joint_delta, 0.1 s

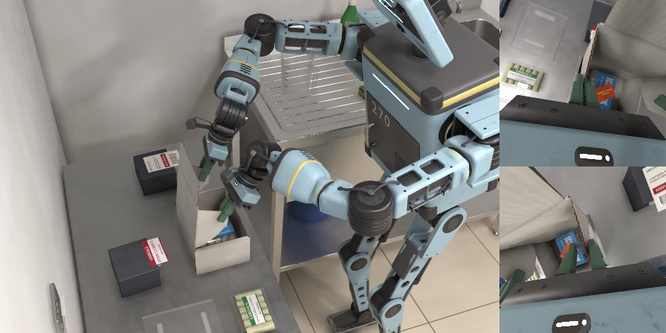R joints 109 28 -107 88 -107 65 -99, 601 -143 199, 43 -1 -90, -24 -97 -10, 23. L joints 94 13 -90 82 48 -77 76, 606 26 191, 58 2 -81, 4 -100 0, 2. Torso joints 500. Base. Camera 952 1049 1329, -29 -69 -67, -92 38 0

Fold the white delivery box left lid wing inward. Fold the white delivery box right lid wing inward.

R498503499505496497504499 L499499494508485497511498 B500500500
